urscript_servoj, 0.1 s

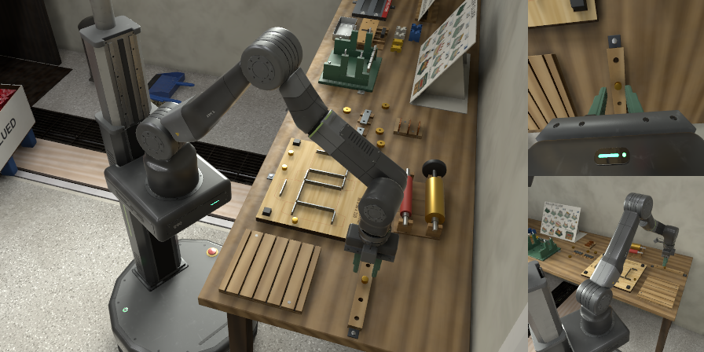R joints -20 53 67 0 61 -101, 648 142 46, -1 0 -100, 86 51 0, 32. Torso joints 474. Base. Camera 1048 -541 1039, -55 49 -68, 67 74 0
servoj([-0.3433, 0.9166, 1.1653, 0.0072, 1.0633, -1.7629])
rq_move(180)
set_torso([0.474])
set_base([0.000, 0.000, 0.0000])

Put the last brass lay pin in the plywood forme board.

servoj([-0.3390, 0.9265, 1.1563, 0.0049, 1.0589, -1.7658])
